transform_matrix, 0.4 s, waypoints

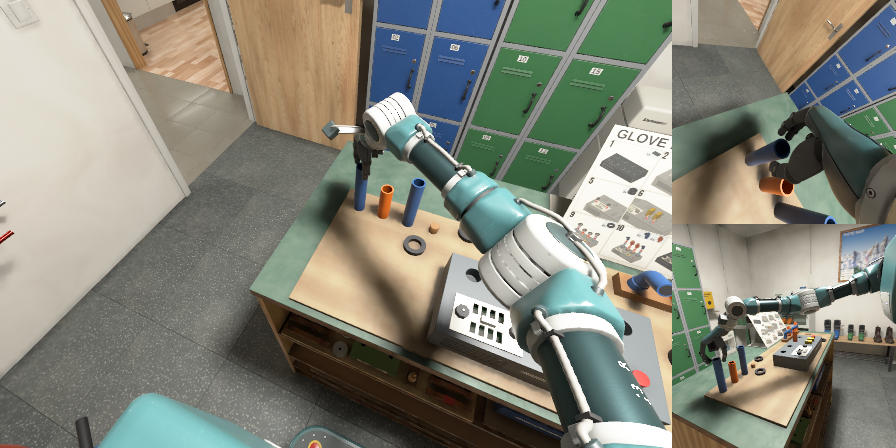R 672 197 160, -1 0 -100, 87 50 0, 43, tips 15 18 125, 24 76 126, 6 76 125, -10 40 66, -22 39 59. Base. Camera 124 29 663, 56 25 -79, 40 -92 0
matrix: -0.496 0.868 -0.006 0.672 0.868 0.496 0.002 0.197 0.005 -0.005 -1.000 0.160; gripper: 0.043; thumb: 0.015 0.018 0.125; index: 0.024 0.076 0.126; middle: 0.006 0.076 0.125; ring: -0.010 0.040 0.066; little: -0.022 0.039 0.059
base: 0.000 0.000 0.000

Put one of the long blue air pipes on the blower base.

matrix: -0.497 0.868 0.000 0.672 0.868 0.497 0.005 0.197 0.004 0.003 -1.000 0.150; gripper: 0.027; thumb: 0.015 0.026 0.125; index: 0.024 0.066 0.126; middle: 0.006 0.067 0.125; little: -0.021 0.039 0.060
